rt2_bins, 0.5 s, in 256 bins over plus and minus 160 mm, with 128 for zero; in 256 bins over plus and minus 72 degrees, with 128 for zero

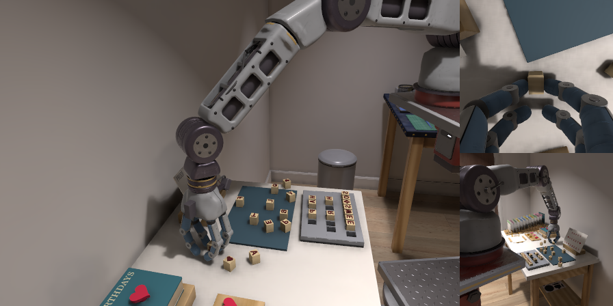R 862 294 21, 2 3 -100, -82 57 0, 16, tips 18 -16 147, 18 16 147, -18 14 146, -18 -15 146. Base. Camera 800 862 491, 0 -92 -40, -100 3 -6

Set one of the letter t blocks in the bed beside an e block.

0 124 129 164 130 126 124 255 128 135 125 128 117 124 128 118 124 128 138 124 128 128 128
